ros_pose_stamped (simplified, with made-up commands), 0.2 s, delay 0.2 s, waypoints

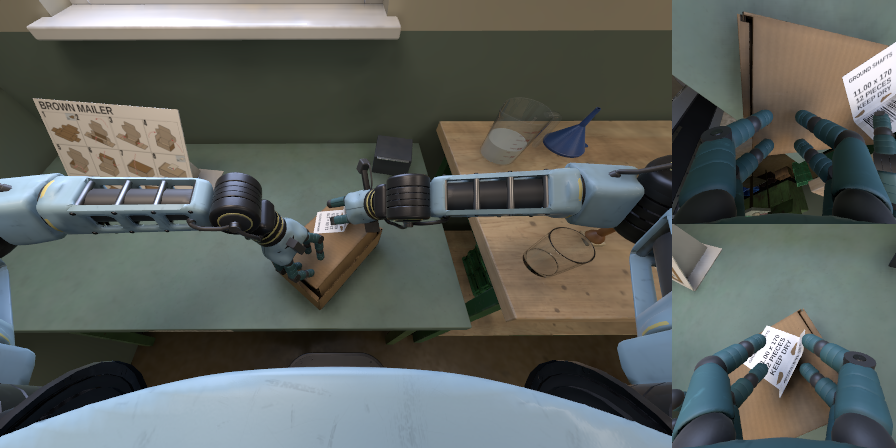R 462 -20 142, 46 42 -78, 38 -89 -26, 36, tips 19 -26 131, 19 26 131, -19 26 131, -19 -26 131. L 337 60 130, 2 -36 -93, 84 -50 21, 22, tips 18 19 131, 19 -19 131, -19 -19 131, -19 20 131. Base. Head 0 57. Camera 123 0 609, 54 0 -84, 0 -100 0
right_pose: {position: {x: 0.4620, y: -0.0195, z: 0.1416}, orientation: {x: -0.931, y: -0.149, z: -0.278, w: 0.182}}
right_gripper: {position: 0.0362}
right_thumb: {thumb_x: 0.0188, thumb_y: -0.0261, thumb_z: 0.1309}
right_index: {index_x: 0.0186, index_y: 0.0263, index_z: 0.1308}
right_middle: {middle_x: -0.0186, middle_y: 0.0259, middle_z: 0.1310}
right_ring: {ring_x: -0.0186, ring_y: -0.0264, ring_z: 0.1314}
left_pose: {position: {x: 0.3374, y: 0.0595, z: 0.1300}, orientation: {x: 0.862, y: 0.471, z: -0.080, w: 0.168}}
left_gripper: {position: 0.0225}
left_thumb: {thumb_x: 0.0185, thumb_y: 0.0193, thumb_z: 0.1313}
left_index: {index_x: 0.0186, index_y: -0.0194, index_z: 0.1312}
left_middle: {middle_x: -0.0186, middle_y: -0.0193, middle_z: 0.1311}
left_ring: {ring_x: -0.0186, ring_y: 0.0196, ring_z: 0.1314}
base: {forward: 0.0000, left: 0.0000, turn_left: 0.000}
head: {pan: -0.001, tilt: 0.998}

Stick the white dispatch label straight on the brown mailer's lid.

right_pose: {position: {x: 0.4602, y: -0.0213, z: 0.1437}, orientation: {x: -0.917, y: -0.149, z: -0.291, w: 0.229}}
right_gripper: {position: 0.0358}
right_thumb: {thumb_x: 0.0188, thumb_y: -0.0261, thumb_z: 0.1308}
right_index: {index_x: 0.0186, index_y: 0.0264, index_z: 0.1307}
right_middle: {middle_x: -0.0186, middle_y: 0.0256, middle_z: 0.1311}
right_ring: {ring_x: -0.0186, ring_y: -0.0264, ring_z: 0.1313}
left_pose: {position: {x: 0.3378, y: 0.0591, z: 0.1298}, orientation: {x: 0.863, y: 0.469, z: -0.079, w: 0.167}}
left_gripper: {position: 0.0230}
left_thumb: {thumb_x: 0.0187, thumb_y: 0.0201, thumb_z: 0.1314}
left_index: {index_x: 0.0186, index_y: -0.0202, index_z: 0.1318}
left_middle: {middle_x: -0.0186, middle_y: -0.0189, middle_z: 0.1314}
left_ring: {ring_x: -0.0186, ring_y: 0.0187, ring_z: 0.1315}
base: {forward: 0.0001, left: -0.0009, turn_left: -0.001}
head: {pan: 0.015, tilt: 0.998}
